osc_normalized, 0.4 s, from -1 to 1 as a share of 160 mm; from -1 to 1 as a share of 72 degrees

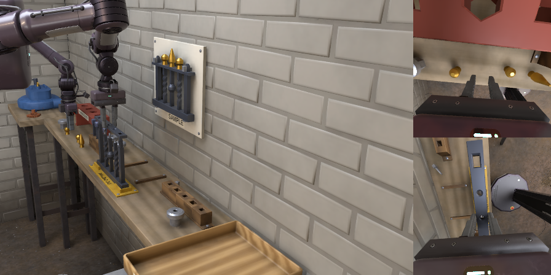R 379 -56 1040, -1 0 -100, -99 -16 1, 26. L 282 501 878, -1 0 -100, 18 -98 0, 29. Base. Camera 160 -1477 1458, 37 88 -31, 93 -38 3

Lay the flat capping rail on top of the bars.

[0.004, 0.108, -0.017, 0.000, 0.000, 0.000, 1.00, -0.001, -0.002, 0.002, 0.000, 0.000, 0.000, 0.48, 0.000, 0.000, 0.000]
